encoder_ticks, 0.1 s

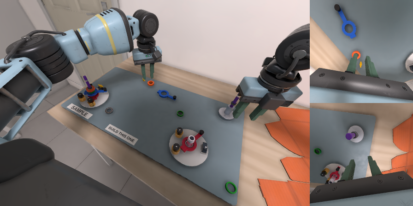R joints 126 31 -82 95 -87 99 52, 540 -138 106, 1 0 -100, 21 -98 0, 39. L joints 125 30 -86 65 89 -95 72, 650 240 79, 0 -1 -100, -60 80 -1, 24. Torso joints 312. Base. Head 22 47. Camera 217 30 412, 63 26 -73, 38 -93 0
3482,2402,1112,3128,1057,3170,2639,39,3471,2388,1075,2788,3065,963,2866,24,312,0,0,2048,2299,2583

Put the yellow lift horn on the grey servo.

3481,2402,1112,3128,1057,3170,2639,39,3456,2353,1073,2643,3041,984,2824,24,312,0,0,2048,2298,2584
